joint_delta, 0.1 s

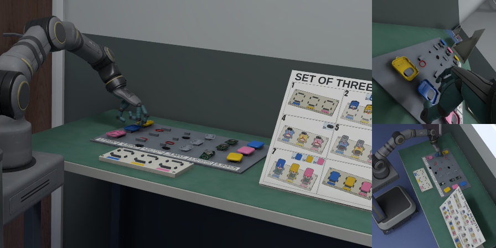R joints -7 59 -16 57 -24 73 108, 585 -121 21, -1 0 -100, -21 -98 0, 31, tips 13 9 91, 13 69 91, 5 36 63. Torso joints 485. Base. Camera -1131 -732 503, 94 24 -25, 26 -96 6

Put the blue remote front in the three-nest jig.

R503503501498502497501500t500500500i500500500m500500500
